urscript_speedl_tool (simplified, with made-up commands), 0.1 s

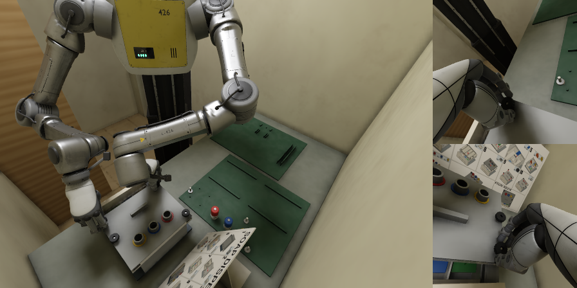R -323 617 301, 0 100 0, 42 0 -91, 21, tips 15 32 134, 26 69 135, 7 69 135, -11 47 60. L -188 620 447, 1 100 0, 11 0 -99, 21, tips 16 -33 134, 27 -70 136, 7 -69 136, -11 -47 60. Base. Camera 752, 4 67 74, 100 -6 0

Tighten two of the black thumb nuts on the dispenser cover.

right: speedl(in_tool([0.008, -0.004, -0.002, 0.00, 0.01, -1.78]), a=5)
right: rq_move(200)
right: set_thumb([-0.004, -0.021, 0.002])
right: set_index([0.002, 0.013, 0.002])
right: set_middle([0.000, 0.010, 0.002])
right: set_ring([0.000, 0.000, 0.000])
left: speedl(in_tool([0.006, 0.001, -0.001, -0.01, -0.07, -1.80]), a=5)
left: rq_move(201)
left: set_thumb([-0.002, 0.014, 0.001])
left: set_index([0.000, -0.012, 0.002])
left: set_middle([0.000, -0.013, -0.002])
left: set_ring([0.000, 0.000, 0.000])
set_base([0.000, 0.000, 0.00])
